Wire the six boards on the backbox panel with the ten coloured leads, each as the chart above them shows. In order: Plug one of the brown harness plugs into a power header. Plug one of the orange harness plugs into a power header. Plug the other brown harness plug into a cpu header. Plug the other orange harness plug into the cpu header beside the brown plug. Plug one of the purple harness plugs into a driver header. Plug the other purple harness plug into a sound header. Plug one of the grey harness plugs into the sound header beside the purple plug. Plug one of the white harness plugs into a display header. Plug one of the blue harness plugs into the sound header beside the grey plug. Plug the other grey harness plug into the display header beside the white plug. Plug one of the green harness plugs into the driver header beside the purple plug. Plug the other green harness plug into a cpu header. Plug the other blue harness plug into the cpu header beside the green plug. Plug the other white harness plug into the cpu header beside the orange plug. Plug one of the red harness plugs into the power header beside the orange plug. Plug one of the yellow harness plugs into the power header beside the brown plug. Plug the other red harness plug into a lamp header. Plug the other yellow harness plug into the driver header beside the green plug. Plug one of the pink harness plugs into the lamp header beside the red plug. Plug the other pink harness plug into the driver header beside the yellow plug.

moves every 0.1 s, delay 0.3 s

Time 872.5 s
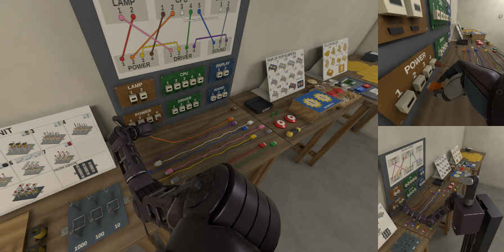C543 R442631391474572565590494543008t511524605i514552606m506538553r491537547l482535542e469614297 E435543

R500498500503500503500
R499497501505499506500
R499498502506499507500
R499499502505499507500
R499499502503499505500
R498499502
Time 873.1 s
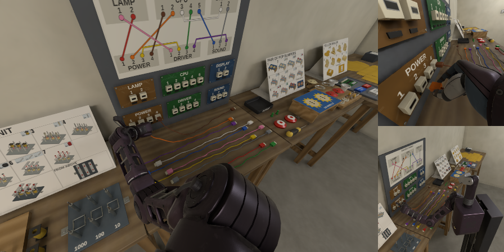C543 R441630393468565569590498544008t511524605i514552606m506538553r491537547l482535542e471615296 E435543

R498499502
R499499502
R499499501501500501500
R499500501502500501500
R499499502499500500500t504515496i502485495
